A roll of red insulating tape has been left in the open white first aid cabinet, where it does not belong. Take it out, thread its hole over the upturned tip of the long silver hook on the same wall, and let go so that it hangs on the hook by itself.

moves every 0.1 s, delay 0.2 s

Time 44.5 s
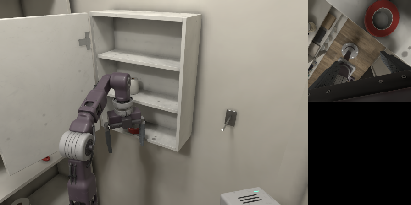C526 R474631432501600502594499535110e450591380

hold
R500499501501501500500
R500496503503503499500
R501492506507507498500
R501489509511511497500
R502487512513513497500
R502486513514513498500
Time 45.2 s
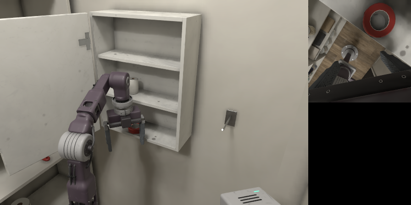C526 R475629434503600508596495529110e449591377

R503487514515514498500
R503488514515514499500
R503488515515513500500
R503488515516513500500
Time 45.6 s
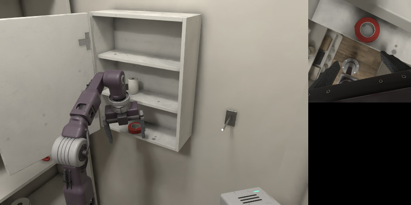C526 R475624439509596527599489508110e447591372

R503489515516513500500
R503490515516512501500
R503490515516512502500
R503491515516512503500
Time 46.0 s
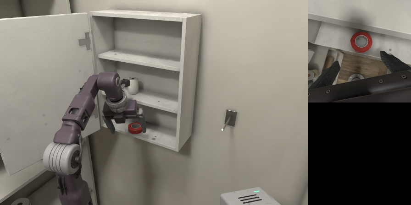C526 R477619446515588544599490487110e444592366

R503493513514509502500
R502495510510506501500
R501497506506503501500
hold
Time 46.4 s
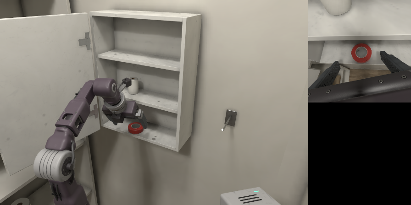C526 R478616451519578559596498471110e441592361

hold
R501500500500500500485
R503504502
R506509505
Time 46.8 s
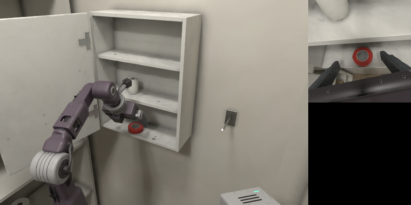C526 R478615452520576561595500469110e441593361

R508515509
R509518512
R508516512
R505512509
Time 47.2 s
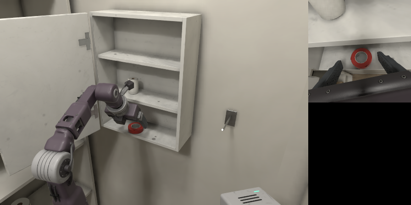C526 R480620455520576561595500469095e442592363

R502506505
hold
hold
hold
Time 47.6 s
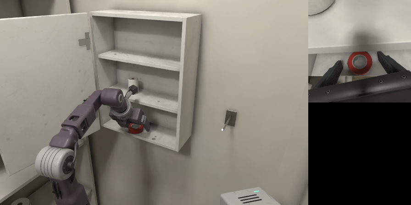C526 R482624458520577561595500469095e442592364

R500500500500500500460
R500500500500500500460
R500500500500500500460
hold
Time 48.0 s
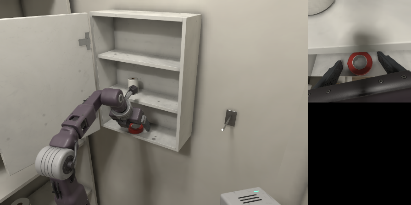C526 R482624458520576561595500469095e442592364

R500500500500500500460
R500500500500500500460
R500500500500500500490
R500500500500500499490
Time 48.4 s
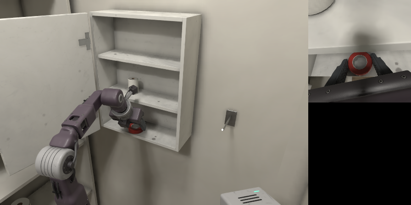C526 R482624458520576561595500469061e442592364

R499498498500500499490
R498494494501501500500
R499490487503502500500
R501486479506503498500
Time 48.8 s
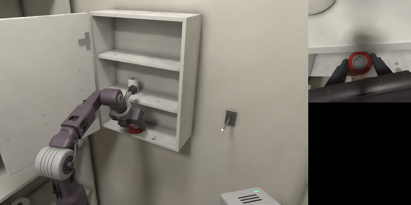C526 R482623458520576561595499469060e442592363

R506484470510505497500
R514484463514507496500
R522485459515508495500
R529485458516509494500
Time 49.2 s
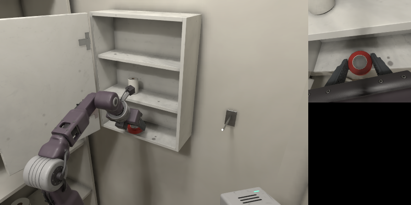C526 R483618448525568568593501464060e435596351

R533485459516509494500
R538485460516509495500
R541485461516509495500
R543484462517509495500
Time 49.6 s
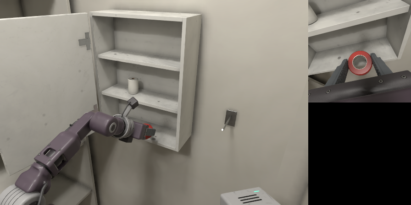C526 R496612432538549579589504455060e430603336

R545483464517509495500
R547483466517509495500
R547483468517509495500
R548483470518509495500
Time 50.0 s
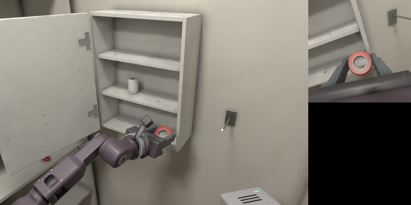C526 R514605417549526583584512447060e434609327

R549482473518509496500
R547482477518508496500
R544483480517507496500
R538486484515506497500
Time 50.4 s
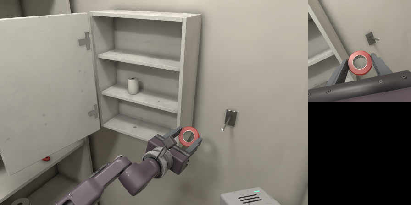C526 R533598406559503581578522442060e444613320

R529489489511505498500
R519492494507504499500
R511495498504502499500
hold
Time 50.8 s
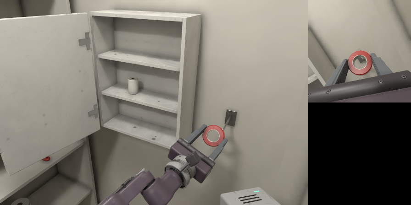C526 R548594400564486575575530441060e454615317

hold
R500499500
hold
R500500501
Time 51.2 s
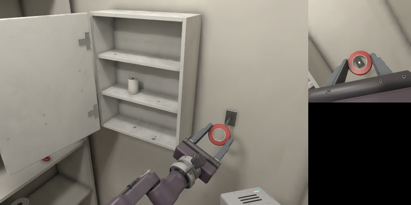C526 R549593400565484574575531441060e455616317

R502501504502500499500
R505502509503500499500
R508503516505501498500
R511505522507501497500
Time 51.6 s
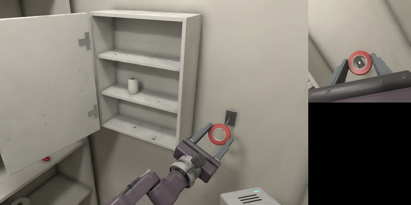C526 R550593401565482574575532442060e457616317

R512507523508501497500
R512507521507501497500
R512506521507501497500
R513504522507500498500
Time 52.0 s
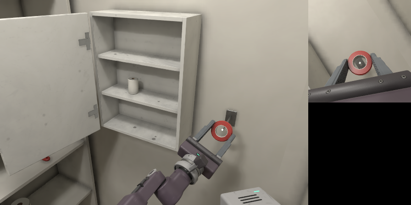C526 R554595409565473571575535444060e469617318

R511505520506500498500
R510505518505501498500
R507506512
R504507508502500499500
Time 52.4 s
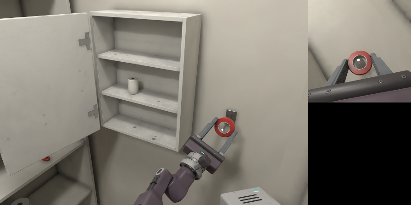C526 R559597418564464567576537447060e483620321

hold
R501502501
hold
hold
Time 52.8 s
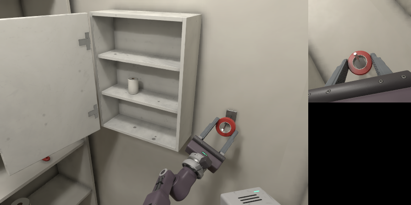C526 R560599421564461566577537448060e487622322

hold
R500500500500500500528
hold
hold
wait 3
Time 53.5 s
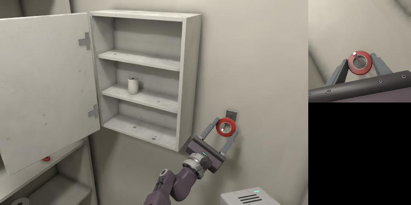C526 R561599421564462566577538448079e487622322

hold
hold
R498500498500500500522
R496501494
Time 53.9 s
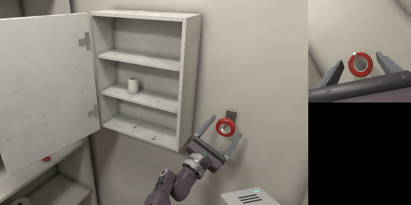C526 R561599421564462566577538448088e487622322

R493505488
R488508480
R483511472
R479513465
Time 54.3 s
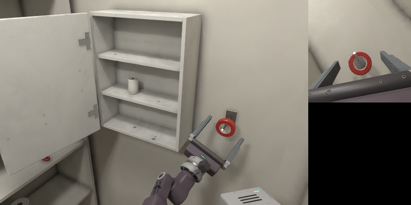C526 R558601416564462566576538448110e484624318

R478513464
R480512468
R485510475
R490506483
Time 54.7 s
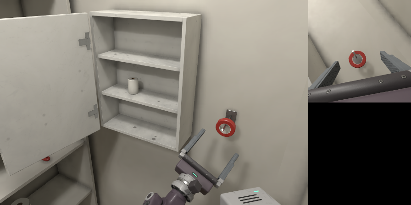C526 R550606402564462566576538448110e471633306

R495503491
R498501496
hold
hold
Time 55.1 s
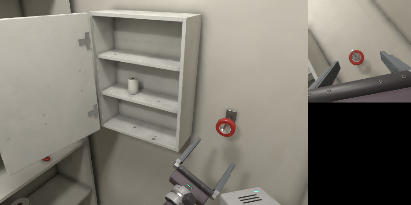C526 R547608397564462566576538448110e467637303

hold
hold
hold
hold
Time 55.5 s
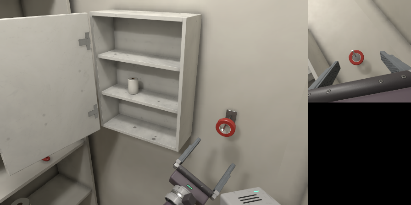C526 R547608397564462566577538448110e467637303

hold
hold
hold
hold
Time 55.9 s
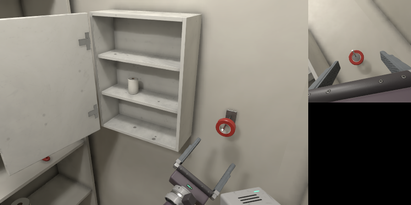C526 R547608397564462566577538448110e467637303

done
